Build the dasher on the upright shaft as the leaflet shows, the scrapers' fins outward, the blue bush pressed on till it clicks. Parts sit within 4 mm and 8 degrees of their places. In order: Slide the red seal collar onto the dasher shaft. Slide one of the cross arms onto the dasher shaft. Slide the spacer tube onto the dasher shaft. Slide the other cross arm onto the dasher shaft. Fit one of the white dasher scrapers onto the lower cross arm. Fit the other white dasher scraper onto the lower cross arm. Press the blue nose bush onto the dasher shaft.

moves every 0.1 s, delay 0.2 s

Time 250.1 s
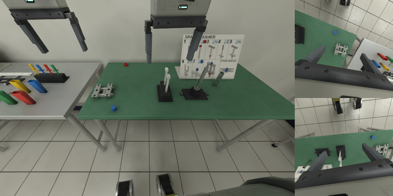C546 R517533320500600500401500487110e584491297 L435531333500600500401500486110e402489269 E492546

hold
R504500501
R511500501
R520500502
R527500504
R530500505
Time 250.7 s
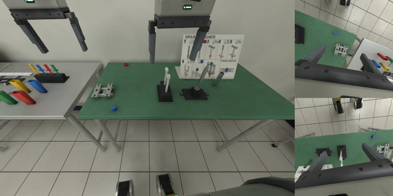C546 R521533320500600500401500487110e586492296 L435531333500600500401500486110e402489269 E492546

R530500504
R525500503
R518500502e512502492
R510500501
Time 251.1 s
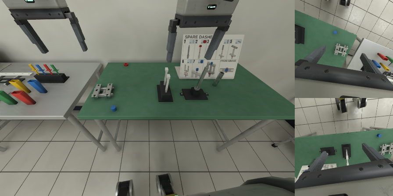C546 R534533322500600500401500487110e597497292 L435531333500600500401500486110e402489269 E492546

R504500500
hold
hold
hold
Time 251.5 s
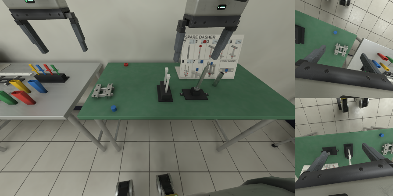C546 R537533322500600500401500487110e599497290 L435531333500600500401500486110e402489269 E492546

B500500497
B500500489
B500500478
B500500466
R501500500 L501500500 B500500456
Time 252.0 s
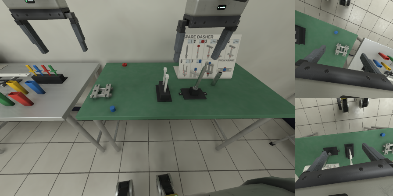C546 R537533322500600500401500487110e599497291 L435532333500600500401500486110e402489269 E492546

L501500501 B500500447
R501500500 B500500440
L501500500 B500500433
B500500428
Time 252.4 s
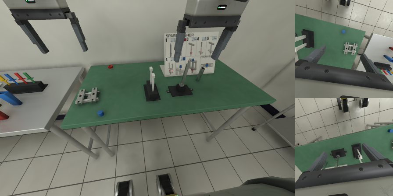C546 R537533322500600500401500487110e598497292 L435531333500600500401500486110e401489267 E492546

L501500500 B500500425
B500500423
B500500422
B500500424
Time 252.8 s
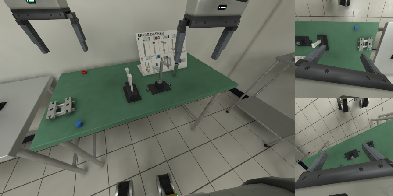C546 R537534322500600500401500487110e599497290 L435532333500600500401500486110e403489270 E492546

B500500428
B500500432
B500500438
B500500446
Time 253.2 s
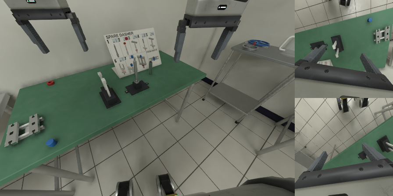C546 R537534322500600500401500487110e598497293 L435532333500600500401500486110e401489267 E492546

B500500455
B500500465
L499500499 B500500476
R499500500 B500500487
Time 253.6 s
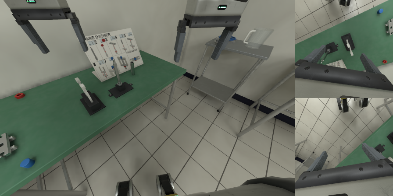C546 R537534322500600500401500487110e598497291 L435532333500600500401500486110e402489268 E492546

L498500499 B503500498
B511500511
R499500501 L499500501 B524500524
B537501536
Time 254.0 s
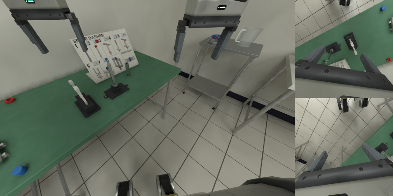C546 R537533322500600500401500487110e599497290 L435531332500600500401500486110e402489270 E492546

R498501503 B548502545
L498501501 B556503553
B561503558
B562503560
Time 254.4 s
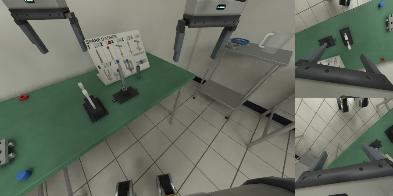C546 R537533322500600500401500487110e601497285 L435531332500600500401500486110e404489268 E492546

B560503558
B555503553
L500500499 B547503546
B537502537
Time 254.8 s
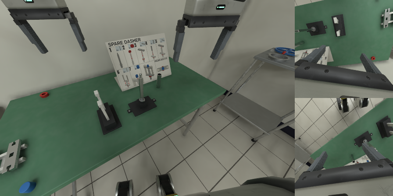C546 R537534322500600500401500487110e601497285 L434531332500600500401500486110e403489268 E492546

B525501525
L501499499 B512500512
R502499498 L502499499
hold
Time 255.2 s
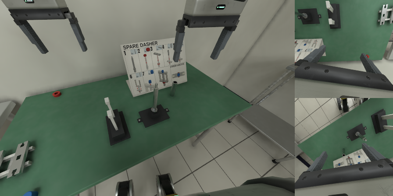C546 R537534322500600500401500487110e599497289 L435532332500600500401500486110e403489269 E492546

hold
hold
hold
hold
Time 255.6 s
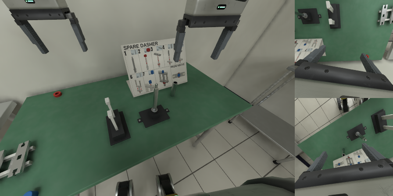C546 R537533322500600500401500487110e599497290 L435532333500600500401500486110e402489270 E492546

hold
E512499
E538496
E571493
E595490
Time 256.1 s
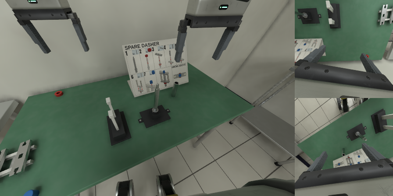C546 R539533321500600500401500489110e601497288 L437532334500600500401500489110e403489272 E494546

E601490
E586491
E555494
hold
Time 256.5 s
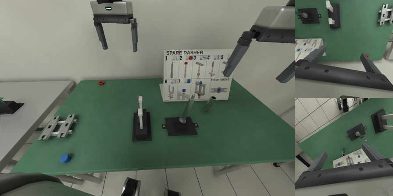C544 R571534300500600500404500527110e615498245 L481532350500600500404500527110e426490305 E516544

hold
hold
hold
hold
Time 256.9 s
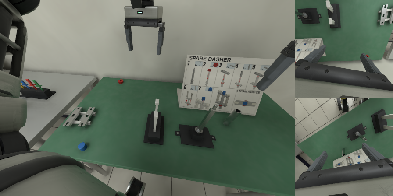C543 R580535289500600500409500540110e616498229 L498533351500600500408500540110e438490314 E524543

hold
L497504504499496500460
L493509509498492501460
L489514513498487501469
L487517515497483501500
L486519517495478501500
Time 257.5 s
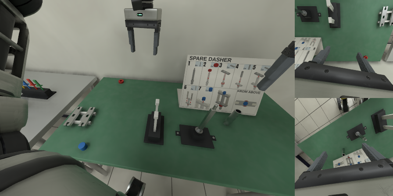C543 R580535289500600500409500540110e616498229 L497535353499600498406500535070e438491315 E524543

L485520519495474500500
L485520519495472500500
L485520518494471500500e500510505
L487519518494470499500e500510505
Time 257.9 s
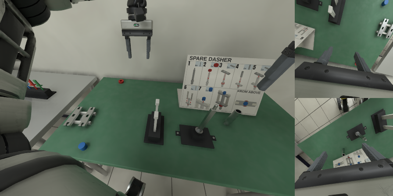C543 R580535289500600500409500540110e616498229 L490544361501600491400500497068e437497319 E524543

L488518518494470498500e499512505
L488517517495470497500e496512504
L489516516495470496500
L490516516496470496500
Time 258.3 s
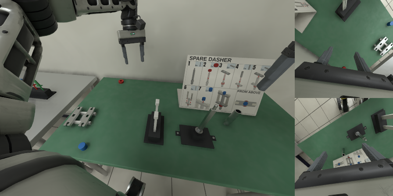C543 R580535289500600500409500540110e616498229 L484552369508598483412500453068e436502321 E524543

L490516516496470496500
L490515517496470495500e487516502
L491515517497470494500
L490515517498470494500
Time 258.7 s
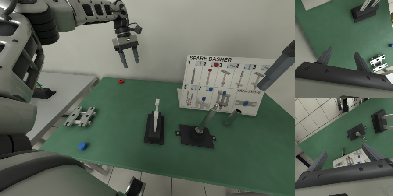C543 R580534289500600500409500540110e616498229 L480558375521596483437500422068e434506322 E524543

L490514517498470494500
L490514518499470494500
L490515518500470494500
L490515518501470494500
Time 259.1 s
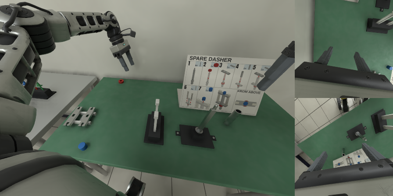C543 R580535289500600500409500540110e616498229 L476565384537593494484500401068e425513321 E524543

L489515519501470494500
L489514519502470494500
L488514519503470494500
L487514520503470494500e485511494
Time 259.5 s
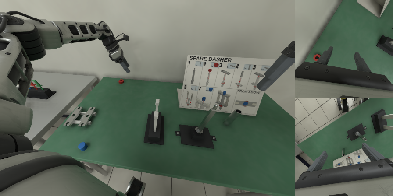C543 R580535289500600500409500540110e616498229 L472571391543590511524500403068e420515319 E524543

L486515520503470495500e488511495
L485516520504470495500e490510496
L485515521505470496500e494508497
L484516521506469496500e500506502
